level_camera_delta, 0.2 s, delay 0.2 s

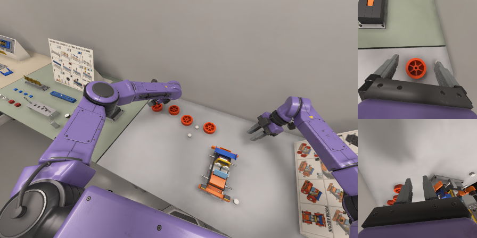R 356 568 344, -42 91 -4, 9 0 -100, 30. L -142 588 612, -56 71 43, 62 1 79, 94. Base. Camera 1520, 0 79 62, 100 0 0

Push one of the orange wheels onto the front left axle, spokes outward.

R500499500500500500500 L498517506502504500500 B500500500
